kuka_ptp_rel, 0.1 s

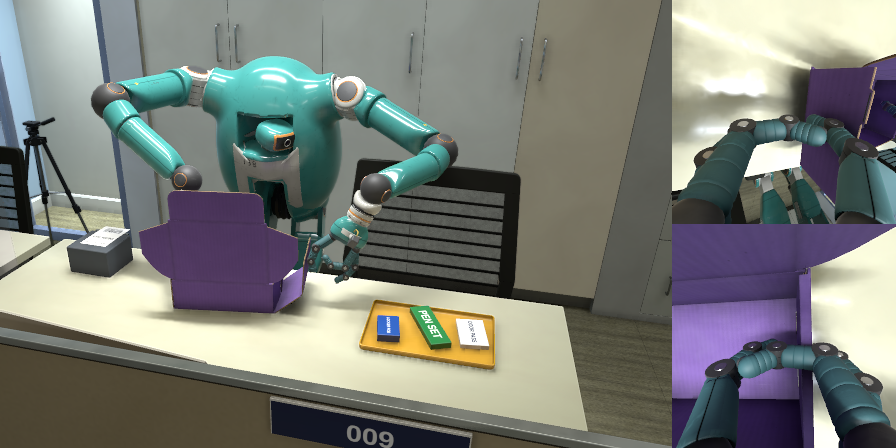R joints 104 45 -105 96 -111 49 -10, 551 -86 54, 34 8 -94, 9 -99 -5, 5, tips 0 -13 142, 12 -23 97, -12 41 145. L joints 52 67 -40 96 -91 63 -51, 523 247 81, 21 -45 -87, 8 -88 47, 22, tips 0 34 146, 12 23 104, -12 -34 147. Torso joints 451. Base. Camera 1747 441 762, -90 -13 -41, -15 99 2

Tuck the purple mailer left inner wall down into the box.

R: GRIP(8.2)
L: PTP_REL {A1 0.99, A2 -1.23, A3 -0.93, A4 1.82, A5 -3.44, A6 -0.56, A7 4.18}
L: GRIP(22.7)
